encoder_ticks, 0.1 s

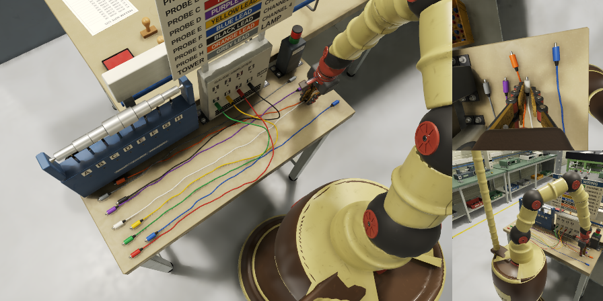R joints 34 21 39 98 9 14 53, 472 -280 22, 12 -4 -99, -99 8 -12, 12. Torso joints 255. Camera 146 345 986, 32 -25 -92, -58 -81 2
2430,2290,2492,3168,2146,2209,2650,12,255

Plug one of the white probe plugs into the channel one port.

2429,2290,2492,3168,2143,2209,2653,0,255
